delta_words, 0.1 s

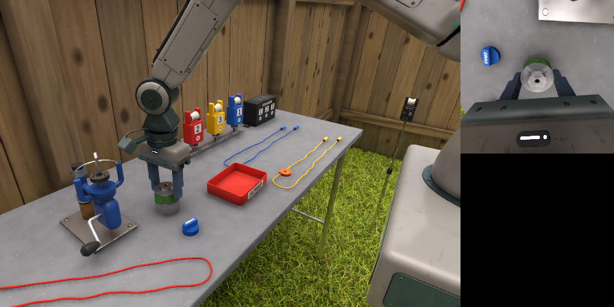R -139 376 559, 0 100 1, -87 0 50, 57. Camera 1181, 1 45 89, 100 -2 0

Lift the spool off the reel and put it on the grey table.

R down 3 tipaway 0 close 10
